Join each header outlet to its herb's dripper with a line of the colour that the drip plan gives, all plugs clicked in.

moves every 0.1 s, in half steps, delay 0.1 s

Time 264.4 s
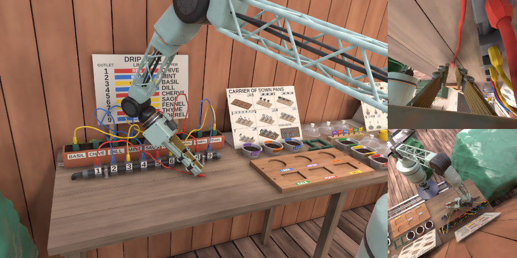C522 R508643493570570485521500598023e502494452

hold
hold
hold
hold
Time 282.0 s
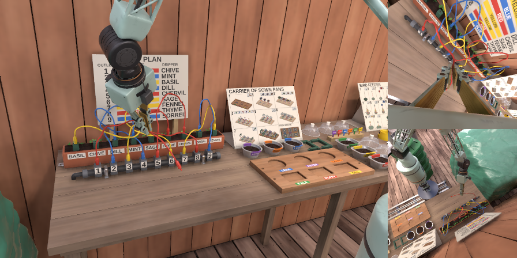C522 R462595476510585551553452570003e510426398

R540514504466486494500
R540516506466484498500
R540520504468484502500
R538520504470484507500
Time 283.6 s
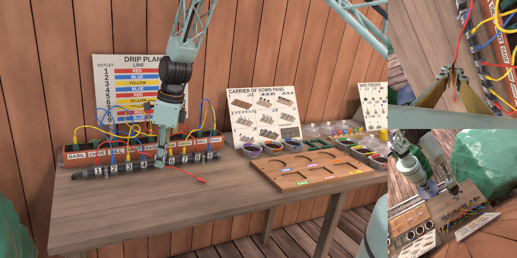C522 R474630478487599501513501599003e524441436

R494520500
hold
hold
hold
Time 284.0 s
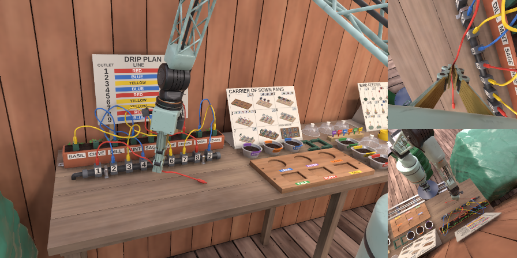C522 R472634478486599502513500599003e521445437

hold
hold
hold
hold
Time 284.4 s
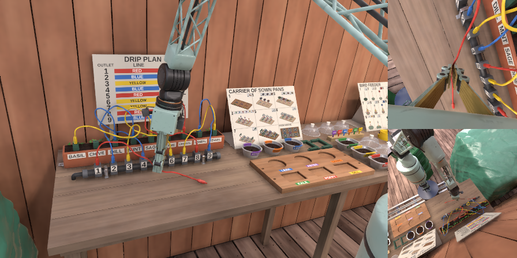C522 R472634478486599502513500599003e521445437

hold
hold
hold
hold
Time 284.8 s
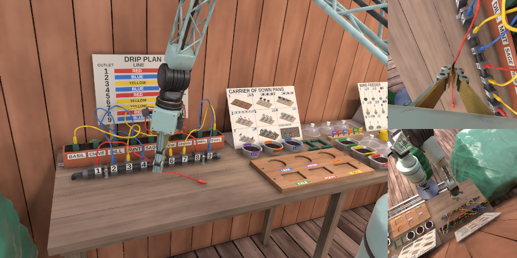C522 R472634478486599502513500599003e521445437

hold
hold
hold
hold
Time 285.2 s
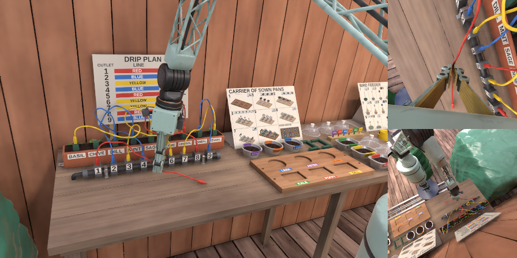C522 R472634478486599502513500599003e521445437

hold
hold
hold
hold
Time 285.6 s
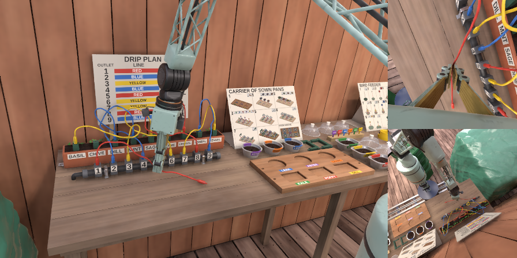C522 R472634478486599502513500599003e521445437

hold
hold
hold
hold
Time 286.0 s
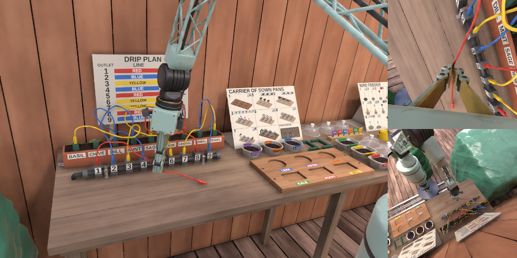C522 R472634478486599502513500599003e521445437

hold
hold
R500500500500500500520
hold
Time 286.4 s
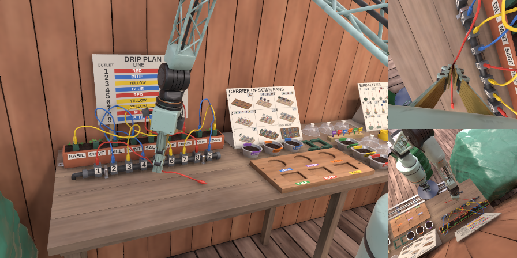C522 R472634478486599502513500599003e521445437

hold
hold
hold
hold
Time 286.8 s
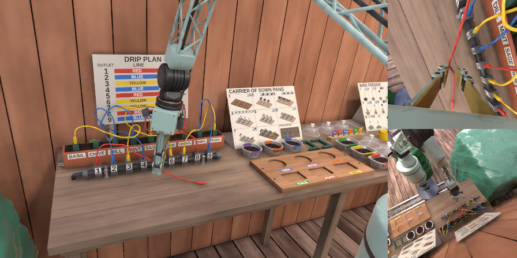C522 R473634478486599502513500599024e521445437

R504490500498498498500
R510470498496498496500
R514464499491496490500
R520478497483490479500
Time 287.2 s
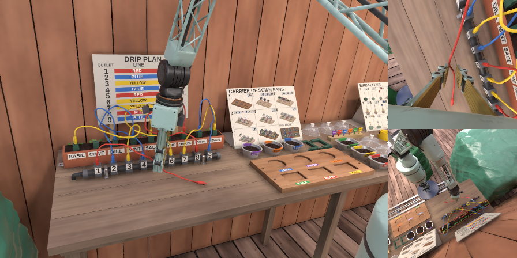C522 R474630478488599500512502599024e522444437

R524498497481488471500
R526506497484488465500
R524504497488488463500
R520510499492488462500
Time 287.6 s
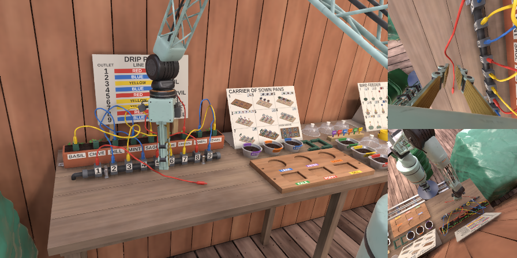C522 R479629477508599488506511599024e520447438

R520510499496488462500
R520510499500488460500
R518510499502488460500
R516510499504490460500
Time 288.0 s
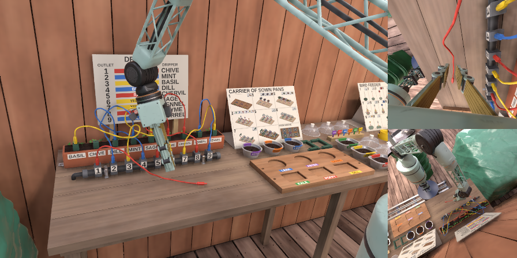C522 R483630478534593487501514599024e510458438

R516510499508490460500
R516510499510490460500
R514508499510488460500
R514508499510488460500
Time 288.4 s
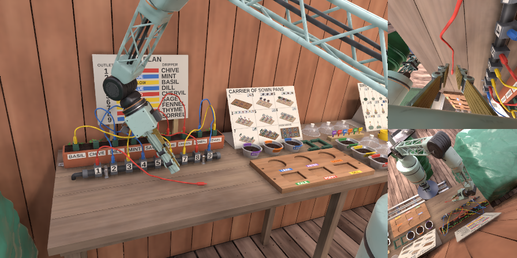C522 R486632477557582493498510599024e498471435

R514510499512490461500
R516510499514490461500
R520512499514490465500
R526516497511492473500
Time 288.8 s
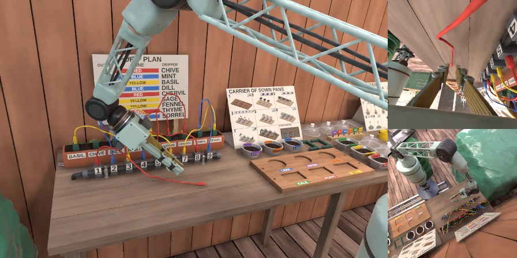C522 R489633477576565503493503600024e488486431

R524516497507496482500
R514510499
hold
hold
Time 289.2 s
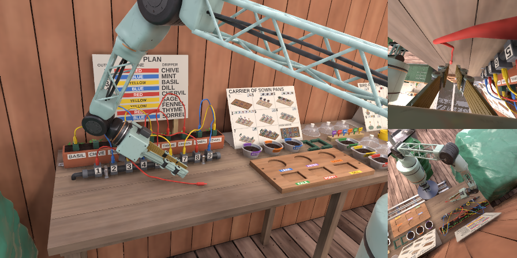C522 R493636477582557507491500600024e483494429

hold
hold
R522504497
R544508498
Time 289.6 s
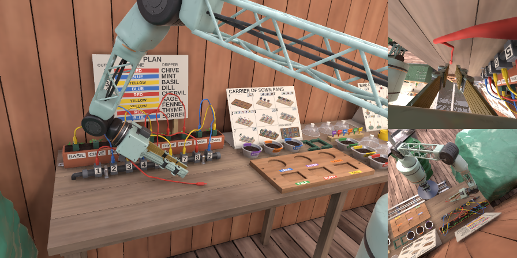C522 R493636477582556508491500600024e483495429

R558514497
R558518499500500502500
R548528498
R532534500
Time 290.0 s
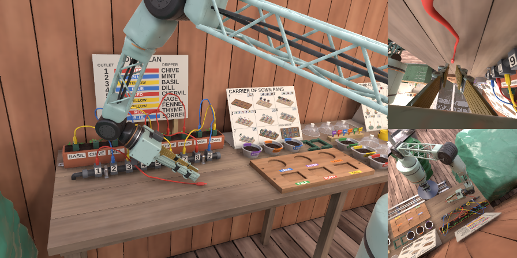C522 R505639477582557508490500600024e486491432

R516534499
R508526498
R504514500
hold
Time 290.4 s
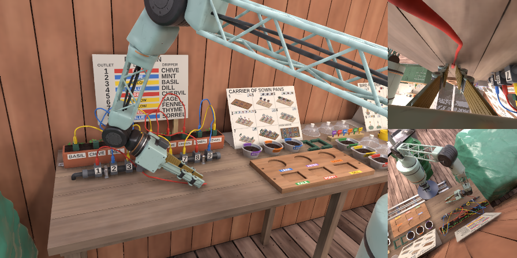C522 R508645476582557508491500600024e487495434

hold
R500498500500500500476
hold
hold
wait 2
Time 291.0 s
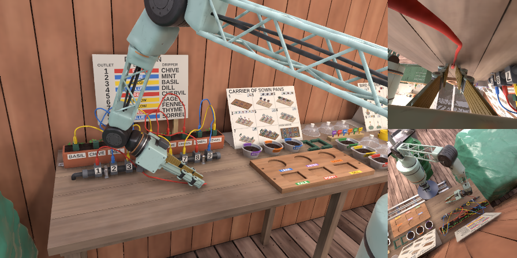C522 R508645477582557508491500600024e487495434

hold
hold
hold
hold
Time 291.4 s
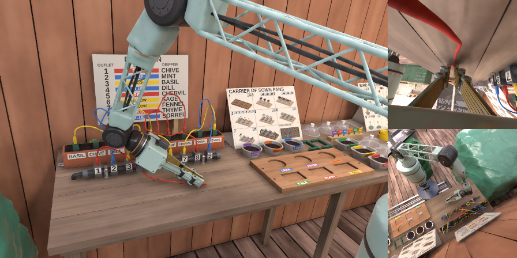C522 R508645477582557508491500600011e487495434

hold
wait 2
R490476502
R478452505504498502500
R462438506514498509500
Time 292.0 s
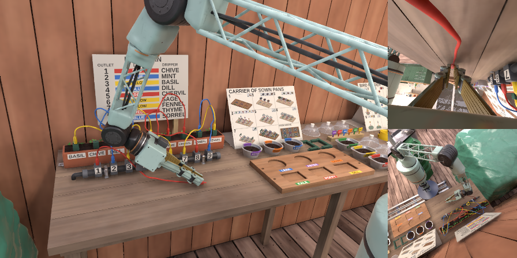C522 R507642477582557508490500600011e487494434

R450442508523498513500
R444452507529498517500
R444462505531498518500
R448472505531500520500
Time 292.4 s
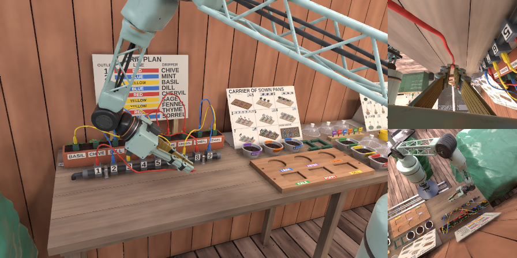C522 R497631478575563519490482598011e487481427

R444476505531502522500
R446480503531502524500
R444480505529502525500
R444480505527502527500
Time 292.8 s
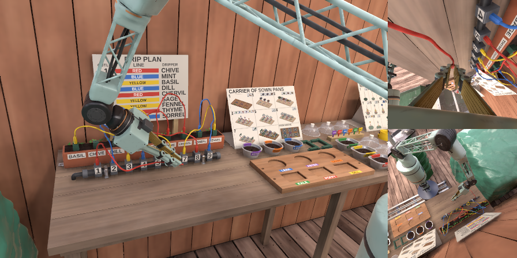C522 R485626479566568533497459591011e486472418

R444480505525504529500
R442478503525504531500
R442478505523504531500
R442478505520506533500
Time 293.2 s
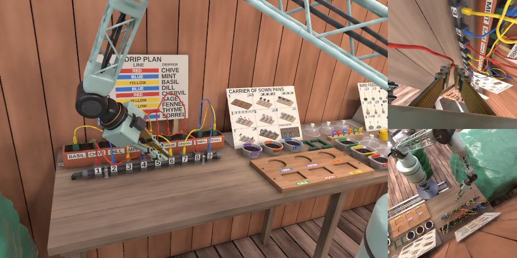C522 R473622480553573544510443582011e486464411

R442480505518508535500
R442480505518508535500
R440480505516508535500
R440478505514508535500
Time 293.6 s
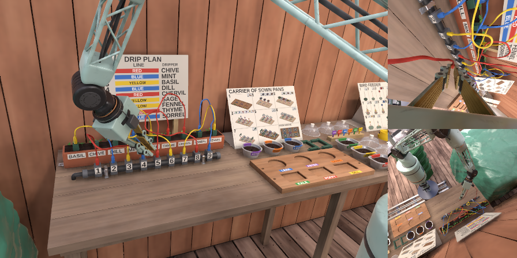C522 R461618481538577552529437572011e488457406

R442478505512510537500
R442480505510510537500
R440480505508510536500
R440478505506510536500
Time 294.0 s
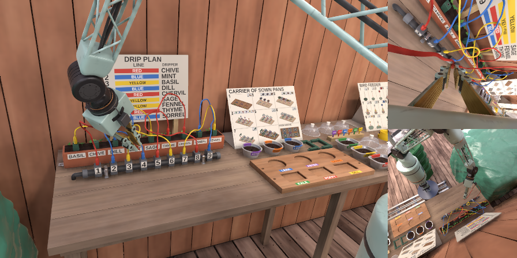C522 R448613482523580556550441563011e490451403

R440480505506510538500
R440480507504512538500
R440482507502512538500
R439486511500512538500
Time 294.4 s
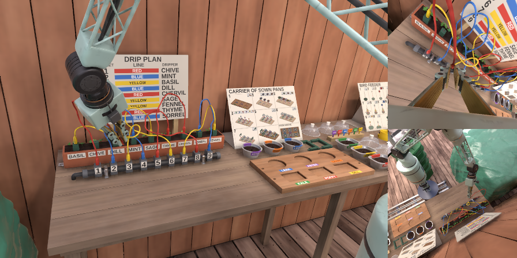C522 R436609483507581558570454555011e493447402

R439492515498512538500
R439500519496514538500
R441510525494514536500
R446520535494516536500
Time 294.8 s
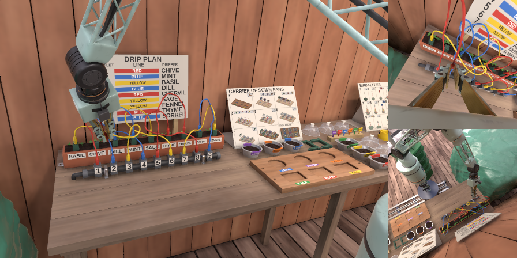C522 R423608486493582557585475547011e494446403

R452526544494516536500
R455528556494514532500
R457524566497510526500
R465516566499506516500
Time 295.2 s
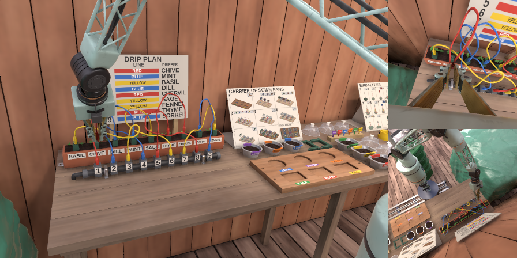C522 R413613495482582554593496536011e493452410

R475508555
R488500533
hold
hold
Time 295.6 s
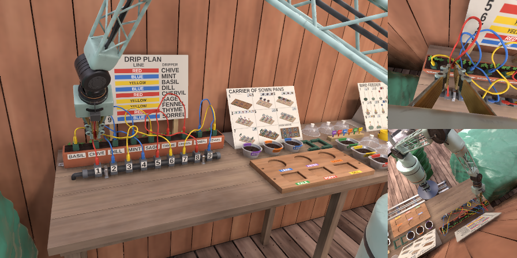C522 R408615505479582554594501535011e493458416

hold
R498502502
hold
hold
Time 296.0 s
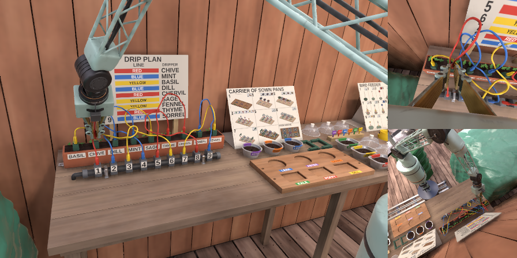C522 R408615504479581555594501535011e493458416

R500506502502500502500
R500512502502500504500
R500514504502500504500
R498514506
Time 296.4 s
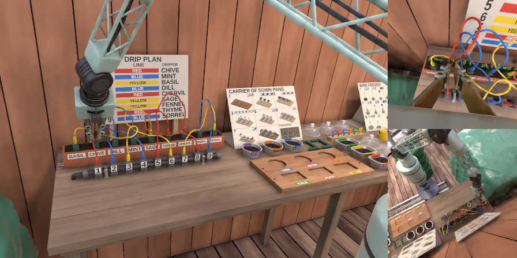C522 R408616505478580555594502535011e493459416

R496510508
R496508508
R498504508
R498504506
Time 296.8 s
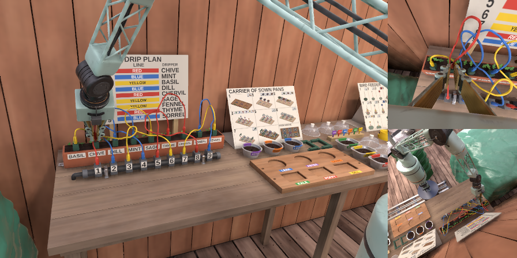C522 R408618506477580555594502535011e492461417

R498508506
R498514500
R498522500
R498532500
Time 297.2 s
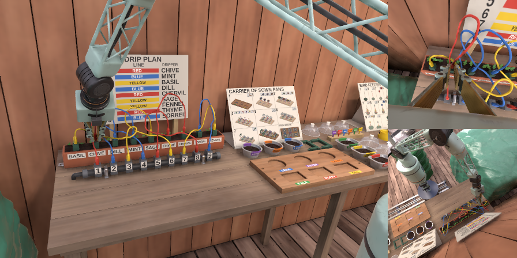C522 R408619506477580556594502535011e492462418

R498532500
hold
R500514500
R500504500
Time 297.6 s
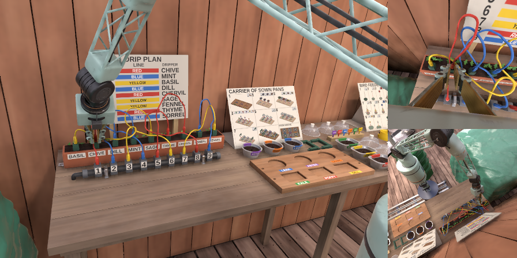C522 R408621506477579557594502535011e490464418

R500500500
hold
hold
R498500498498500500512
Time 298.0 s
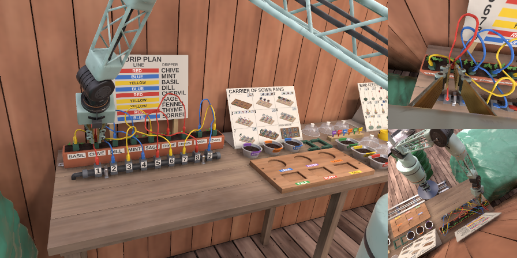C522 R408621506477580556594503535011e491463418

hold
hold
R500500502
R502496500
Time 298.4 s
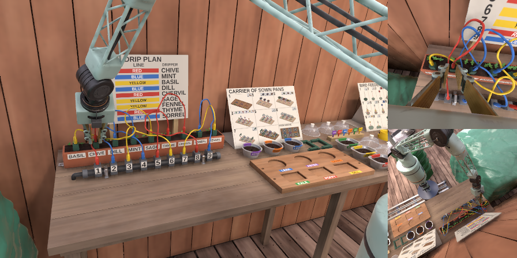C522 R408621506477580555594503535023e491463418

R505478488
R511458473
R516442455
R523438441502502498500
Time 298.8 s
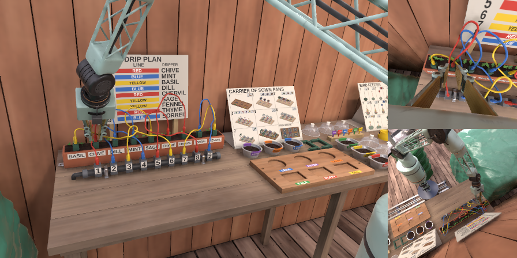C522 R409615502477580555594503535023e493458416

R525440429504504498500
R532440423504506498500
R542444424504508496500
R553446431504510496500
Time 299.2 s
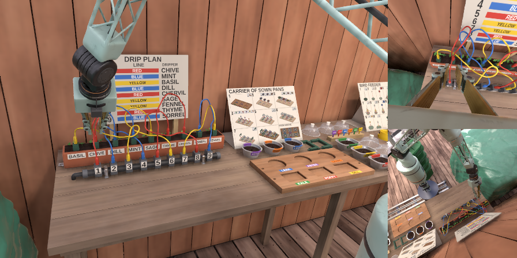C522 R415602488477578558594503534023e497444405

R567450441504512496500
R580452454504512496500
R590454466506514496500
R593456477506514498500
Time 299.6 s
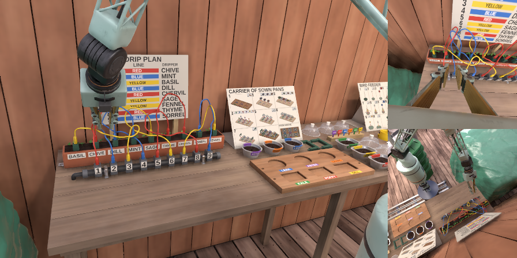C522 R429591476481576563596502528023e504430395

R587462484504514498500
R579468488504512496500
R563476489502510496500
R546480492502508496500
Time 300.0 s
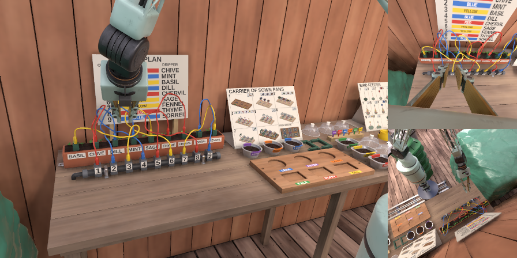C522 R446583472484573566598502521023e512420390

R528490499
hold
hold
hold
